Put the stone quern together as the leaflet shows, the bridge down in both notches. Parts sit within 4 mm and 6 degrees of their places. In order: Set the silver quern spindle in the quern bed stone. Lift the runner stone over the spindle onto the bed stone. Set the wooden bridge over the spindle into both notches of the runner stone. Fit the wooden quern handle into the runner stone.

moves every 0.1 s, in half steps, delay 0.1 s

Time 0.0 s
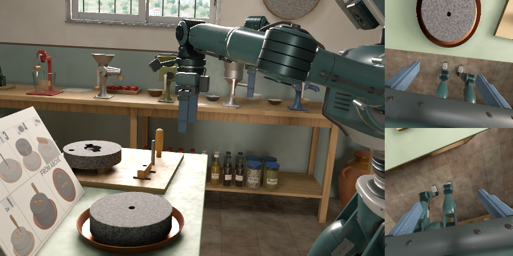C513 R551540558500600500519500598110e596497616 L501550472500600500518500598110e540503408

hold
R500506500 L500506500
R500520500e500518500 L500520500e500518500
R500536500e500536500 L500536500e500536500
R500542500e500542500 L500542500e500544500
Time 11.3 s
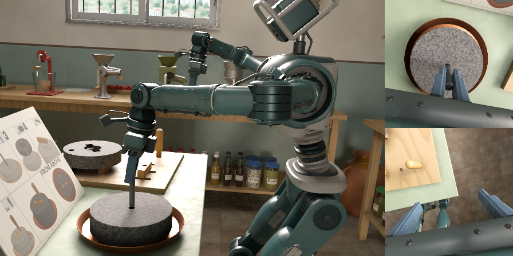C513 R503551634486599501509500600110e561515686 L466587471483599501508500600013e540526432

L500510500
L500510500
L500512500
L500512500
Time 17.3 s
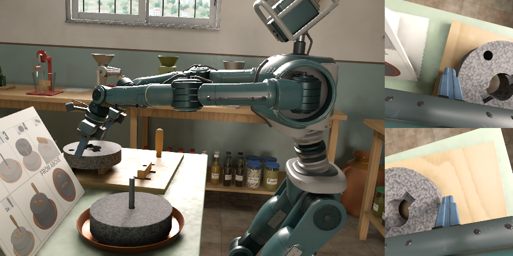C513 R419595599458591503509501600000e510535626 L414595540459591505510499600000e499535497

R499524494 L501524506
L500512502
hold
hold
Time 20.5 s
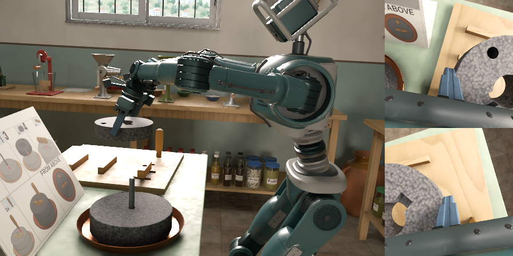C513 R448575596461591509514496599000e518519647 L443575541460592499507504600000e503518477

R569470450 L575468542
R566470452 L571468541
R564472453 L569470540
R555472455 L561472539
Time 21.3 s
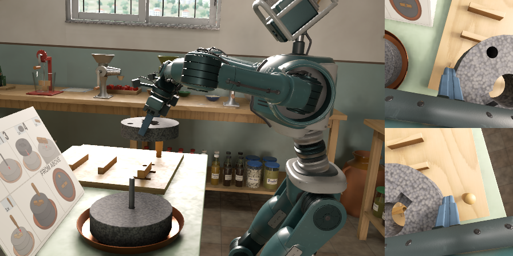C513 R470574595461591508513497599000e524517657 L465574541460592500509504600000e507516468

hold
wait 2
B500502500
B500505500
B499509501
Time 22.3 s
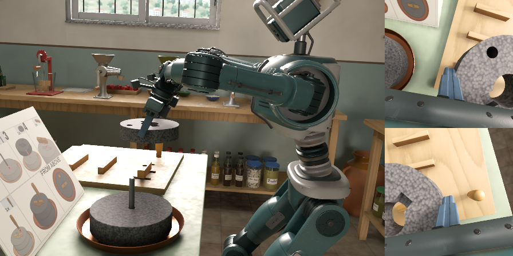C513 R469574588461592508513497599000e524517652 L465574534460592500508504600000e508516462

B498525502
B498528503
B498530503
B498532503
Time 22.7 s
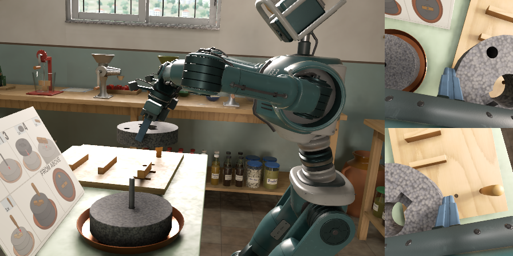C513 R469574575461592508512497599000e523517640 L465574521460592499508504600000e508516451

B498533503
B498534503
B498536503
B498537503
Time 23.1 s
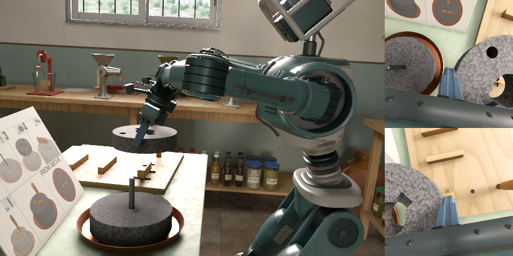C513 R468574559461592508511497599000e522517625 L464574505460592499507504600000e508516435

B498538503
B497538503
B497538503
R505472460 B498537503
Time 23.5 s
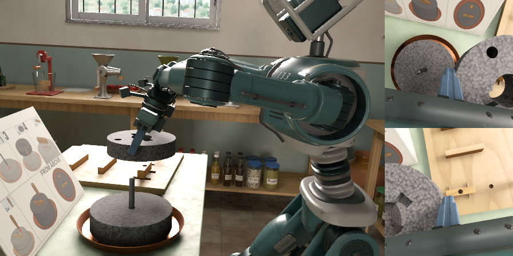C513 R468574541461592507510497599000e520517607 L465574487460592499506504600000e509516418

B498536503
L507474541 B498536503
B498534503
B498531503
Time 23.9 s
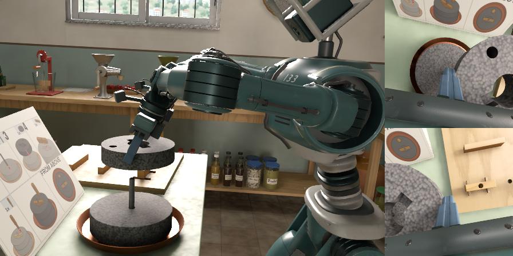C513 R468574523461592507510497599000e520516590 L465574469460592498505504600000e510516400

B498529503
B498527503
B498525502
B499522502
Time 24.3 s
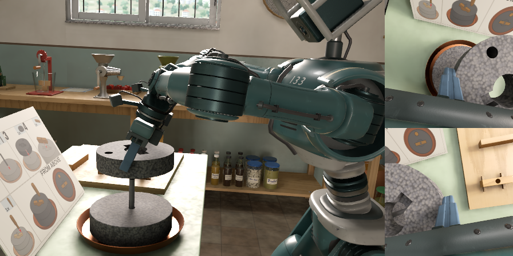C513 R467574510460592507509497600000e519516576 L465574455460592498504504600000e511516386

B499519502
B499516501
B499512501
B500509501
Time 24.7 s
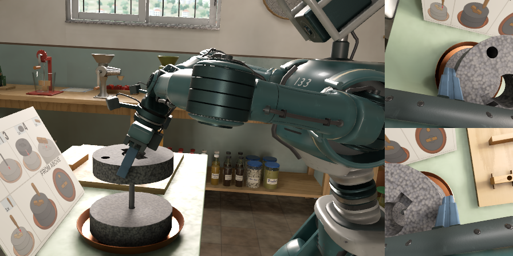C513 R467574501460592506508497600000e519516567 L465574446460592498503504600000e512516377

B500505500
hold
hold
hold
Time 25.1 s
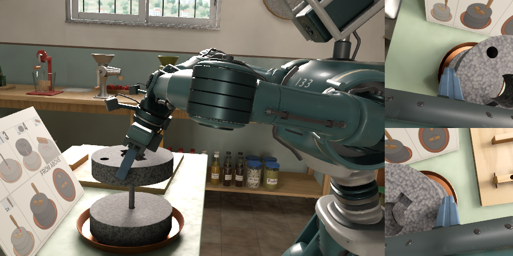C513 R467574499460592506508497600000e518516564 L465574445460592498503504600000e512516374

hold
hold
R505478458 L506478536
R504488456 L507486534
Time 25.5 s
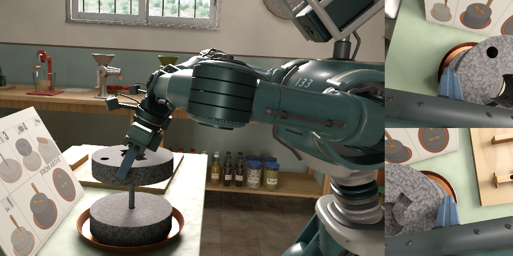C513 R467574499460592506508497600000e518516565 L465574445460592498503504600000e512516375

R502502453 L507500532
R503516451 L505514532
R504526454 L505528534
R506532456 L506534536
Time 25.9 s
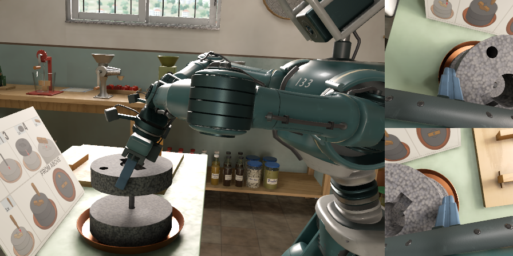C513 R467582498460592506508496600000e517519563 L465581443460591498503504600000e512519374

R505530458 L508530539
R505522458 L508522539
R505510458 L505510540
R506498456 L505498540
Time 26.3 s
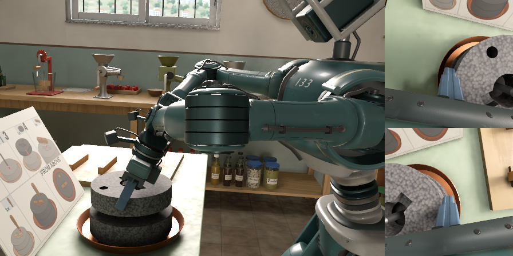C513 R467593498460592506508496600000e516525562 L465593443460591498503504600000e511525374

R504488456 L507486543
L507478543
L507474543
hold
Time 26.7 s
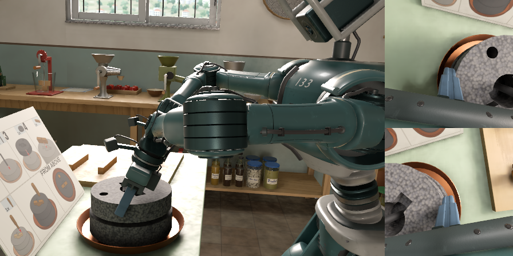C513 R467596498460592507508496600000e516527562 L465596443460592498503504600000e510527375

hold
R504476458 L507476543
R504482458 L506482545
R504486458 L506488545
R502490455 L504490544
R502492455 L504490544
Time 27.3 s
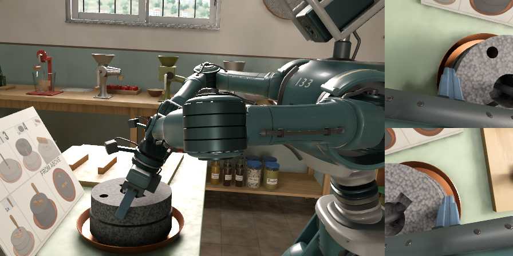C513 R467597498460591507508496600000e516528562 L465598443460591497503504600000e510528375

R502498455 L504490544
L504492544
R502500455
hold
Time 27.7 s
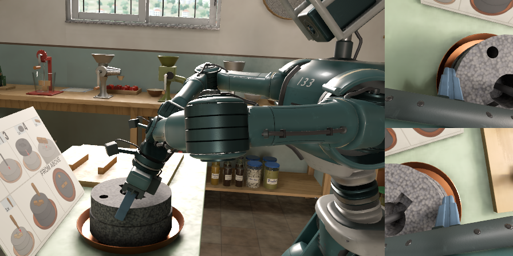C513 R467597498459591506508497600000e516528562 L465598443459591498503504600000e510528375

hold
R504498458491492502500 L503494542
R503498468 L503494533
R503498476 L503494523
R504498484 L503492515
R504498491 L502492509
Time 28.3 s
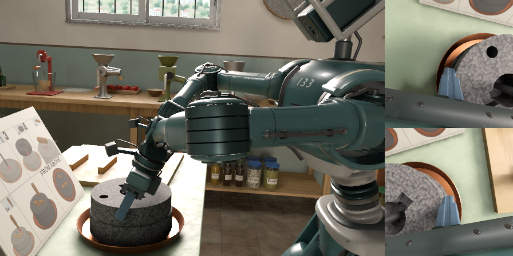C513 R467597498459591504507498600000e516529563 L465598443459591500504502600000e511528374

R505498495 L501492504
R505498497 L502492502
hold
hold
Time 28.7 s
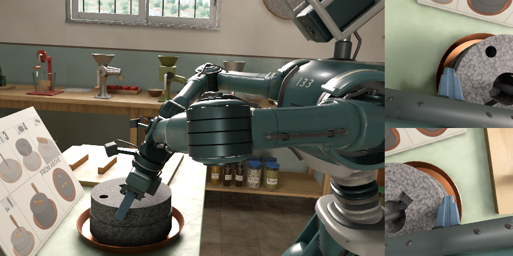C513 R467597498458591502506500600000e517529564 L465598443459591502505500600000e511528373

R502496498
R503484503 L500490500
R502470509498502500500 L501482496
R503460515497510497500 L500472492
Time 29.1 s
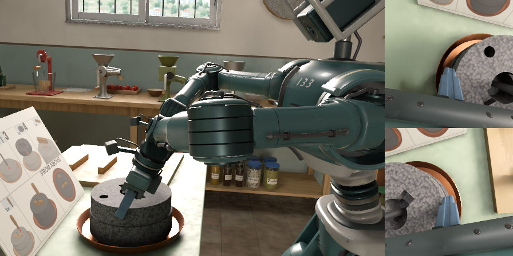C513 R468595498458591501505501600000e517528565 L465596443458591503506499600000e511528372

R501456521495520495540 L499468487500500498540
R500466529493530494540 L503466488500500498540
R497480538493534494540 L508466492499500496540
R498490545494534492538 L515460489498498491540
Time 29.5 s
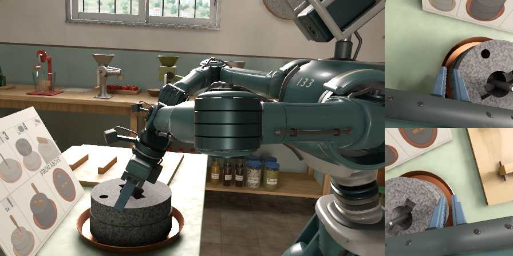C513 R468587503462592504523505597017e519524568 L466589441459591503506499600017e513525370

R498496545494534492500 L525452481498498489540
R498500545493536494500 L535448473499500487540
R498504545491536494500 L542448469499500487540
R498506547492534492500 L547452466499500487540
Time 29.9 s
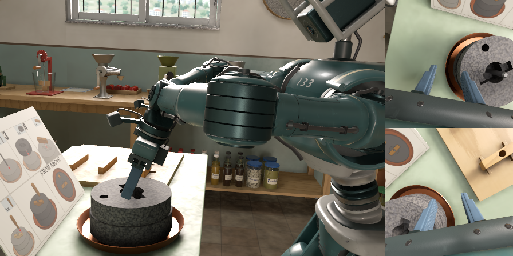C513 R467587513469595508548508587050e522525572 L472578436467594502505499600053e516520366

R498508545492534492500 L547452466499500485540
R498508543493534494500 L547454464499498485540
R498508543493534494500 L549456464499498487535
R498506543494536492500 L547460464499500487500
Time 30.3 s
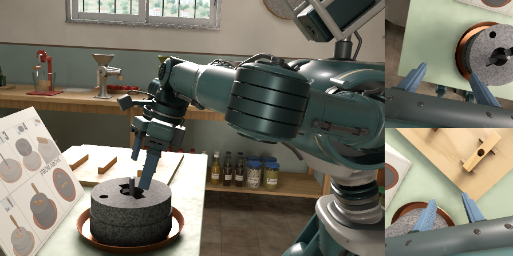C513 R467588523476597510570510571050e526526576 L483568429476597502504499600089e523516358

R498508545492536492500 L544466467499500487500
R498508545491534494500 L537480472498500489500e525490479
R498508543493534494500 L528494478497498493500e520494484
R498506543493534494500 L515506487499498496500e510502490
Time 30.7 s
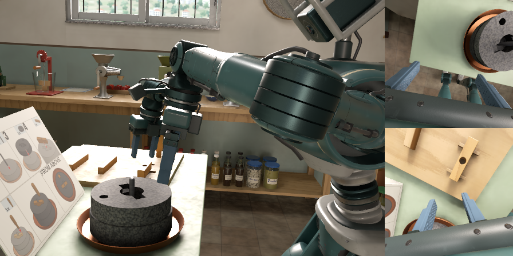C513 R466590533484598509587509549050e529528579 L492562422484599501504500600110e530513352

R496508542492536492500 L508512494499500496500
R496510542492536492500 L502510498
R499512541493534494500
R499512541493534494500
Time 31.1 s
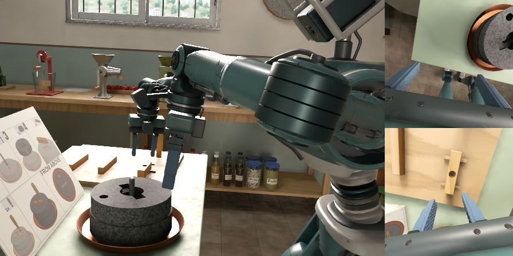C513 R466592543492599506597506522050e531529581 L494564421486599500504500600110e531514351

R497514540493534494500
R498520534493534494500
R500526527493530494500
R501522515495522495500e500502500
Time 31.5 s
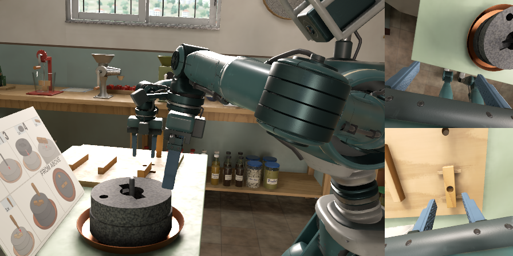C513 R465596551498600502600502496050e533531583 L494564421486599500504500600110e531514351

R499516506497514497500
R498506500498506500500
hold
R500500500500500500500
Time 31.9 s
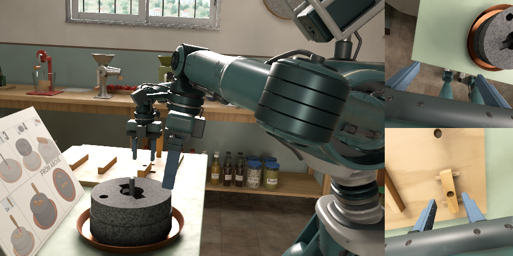C513 R465599552500600500599500487050e533532583 L494564421486599500504501600110e531514351

hold
R500502500
R504508501
R506516501
R506526501500502500500
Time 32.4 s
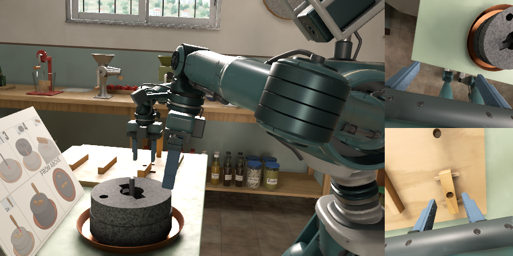C513 R466600552500600500599500487050e533532583 L494564421486599500504500600110e531514351

R504530501
R502524502
R500518500500500500460
R500512500500500500460
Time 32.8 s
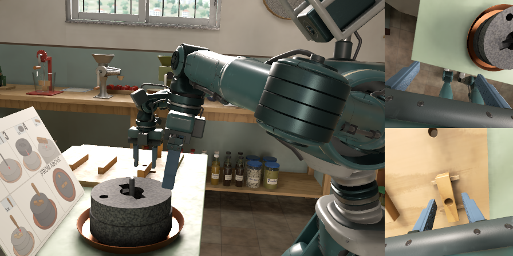C513 R467606553500600500599500486050e533534583 L494564421486599500504501600110e531514351

R500506500500500500460
R500502500500500500461
hold
hold
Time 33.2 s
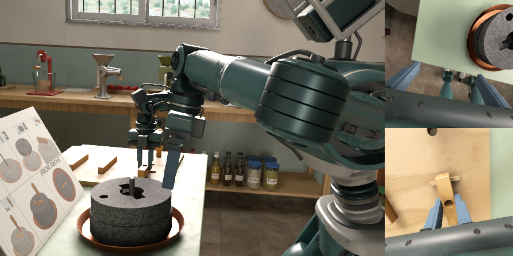C513 R467607553500600500599500486024e533535583 L494564421486599500504500600110e531514351

hold
hold
R500484500
R499466496500496500500
R499446477500490500500
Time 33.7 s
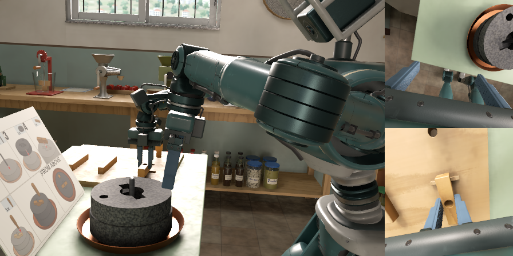C513 R467605553500600500599500486024e533535583 L494564421486599500504501600110e531514351

R502434457500482500500
R501434433500478500500
R501444414500476500500
R503458406500476500500
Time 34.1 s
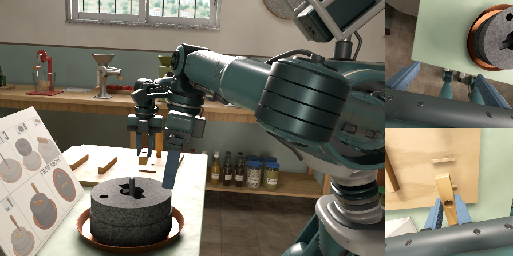C513 R467591541500600500600500501024e531530581 L494564421486599500504501600110e531514351

R502464402500476500500
R502470400500476498500e460478452
R501474398500476500500
R501474398500476500500
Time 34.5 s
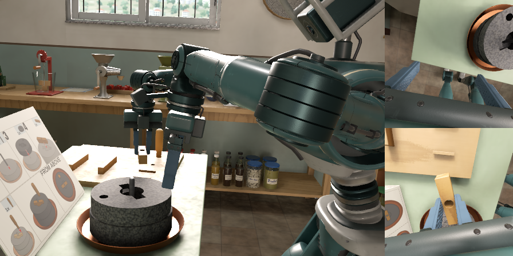C513 R467583519500600500598500519024e522526572 L494564421486599500504501600110e531514351

R503474396498476500500
R501474398498476500500
R500476400500476500500
R502476400500476500500
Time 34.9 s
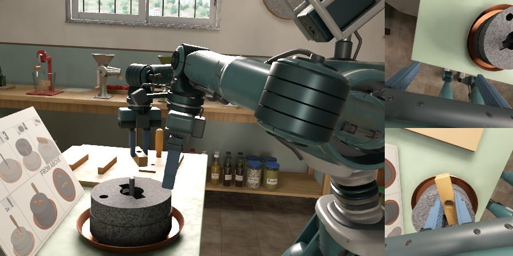C513 R468578496500600500593500537024e514523558 L494564421486599500504501600110e531514351

R503476398500476500500
R503488408500478502500
R501502424500482502500
R500516455498488500500
